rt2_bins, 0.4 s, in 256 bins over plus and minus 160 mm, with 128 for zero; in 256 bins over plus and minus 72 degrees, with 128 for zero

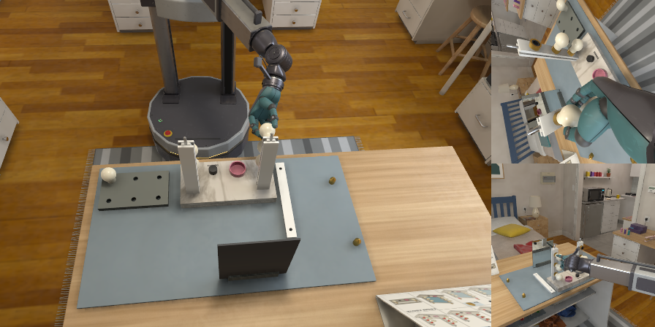R 806 264 238, 99 14 2, 10 -58 -81, 35, tips 8 18 121, 25 66 123, 7 69 123, -8 29 64, -17 31 57. Base. Camera 1414 148 973, -56 6 -83, 4 100 5

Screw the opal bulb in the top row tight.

0 128 128 128 128 128 128 147 117 103 135 130 140 131 130 142 133 128 128 128 128 128 128 128 128 128
